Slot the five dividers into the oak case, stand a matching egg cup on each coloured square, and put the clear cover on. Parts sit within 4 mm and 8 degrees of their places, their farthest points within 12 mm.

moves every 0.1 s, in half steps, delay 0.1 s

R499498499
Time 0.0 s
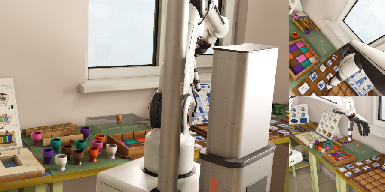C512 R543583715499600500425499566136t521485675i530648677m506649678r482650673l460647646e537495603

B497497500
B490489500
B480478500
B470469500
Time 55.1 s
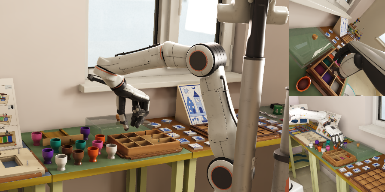C512 R489619680506600507565491576025t522543676i533590678m509590678r486558592l469556582e550538588

R431492495503462503500r500499502
R431494495503464503500l501499501
R428496495503462503500l501499501
R429498497503462503500
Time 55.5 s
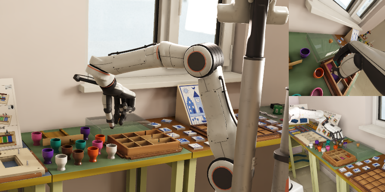C512 R473618680504600509542490590025t522543676i533590678m509590678r486557594l469556584e548539587

R428498495501462501500
R429500497501462501500
R429502497503462503500
R429502497503462503500
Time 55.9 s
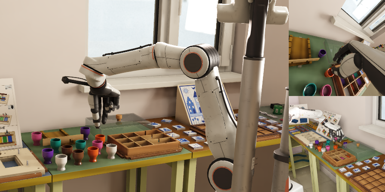C512 R457618679502599511514489598025t522543676i533590678m509590678r486557594l470555584e545539587

R431502495501462504500
R429504497501462504500
R432506497503462503500
R431510498503462503500
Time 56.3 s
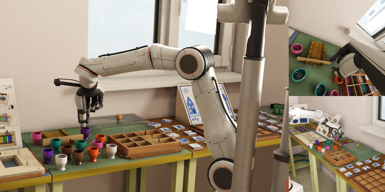C512 R441619678498599512486488598025t522543676i533590678m509590678r486557594l470555584e542541588

R431512498501462504500
R439522499500464503500
R450526499501468501500
R470532500501476504500
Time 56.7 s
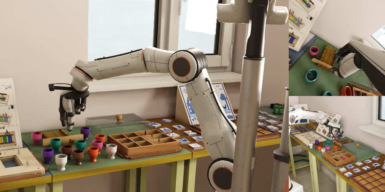C512 R427622678495599512460487591025t522543676i533590678m509590678r486557594l470555584e537544591

R487532501501486504500
R500522500500494503500
hold
hold
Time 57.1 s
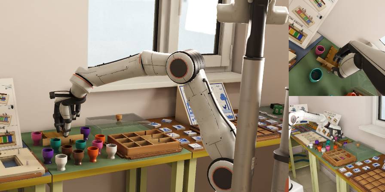C512 R424628678494599512451486586025t522543676i533590678m509590678r486557594l470555584e535545593

hold
R503510500t499501500i500498500m500498500
R503522500t499503500i500496500m500495500
R503528500
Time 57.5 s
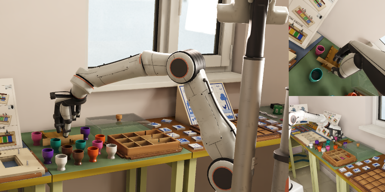C512 R424629678493599512451486586024t521544676i533589678m509589678r486557594l470555584e535545593

R503526500500500503500t500503500i500496500m500495500
R501518501t500503500i500496500m500495500
R503512500i500496500m500495500
R501504499t500503500i500496500m500495500
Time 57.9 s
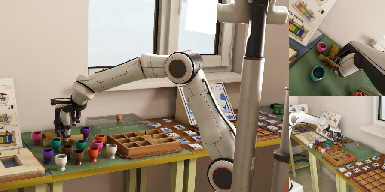C512 R424635678492599512451486586014t521548676i533583678m509582678r486557594l470555584e534545594

Rt500503500i500496500m500495500
Rt500503500i500496500m500495500
Rt500503500i500496500m500495500
Rt500503500i500495500
